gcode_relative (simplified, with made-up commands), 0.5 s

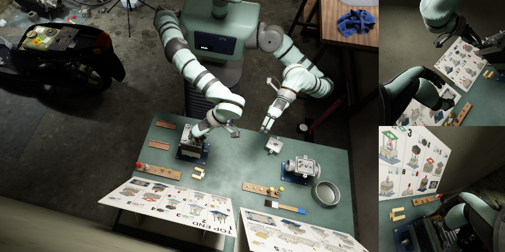R 596 39 204, 0 -1 -100, 46 -89 1, 4, tips 12 31 104, 20 47 105, 5 48 105. L 508 260 242, 41 -13 -90, -86 26 -43, 37, tips 12 -14 105, 17 -64 105, 4 -64 106. Base. Camera 933 93 969, -45 -12 -89, -24 97 -1

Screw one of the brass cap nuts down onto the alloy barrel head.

T1 G91 G1 X0.0 Y0.0 Z0.0 A0.0 B0.0 C0.0 S13.4
T1 M100 (thumb) -3.2 -16.5 4.0
T1 M100 (index) 1.3 8.7 1.5
T1 M100 (middle) 0.1 9.6 2.1
T2 G91 G1 X0.0 Y0.0 Z0.0 A0.0 B0.0 C0.0 S37.1
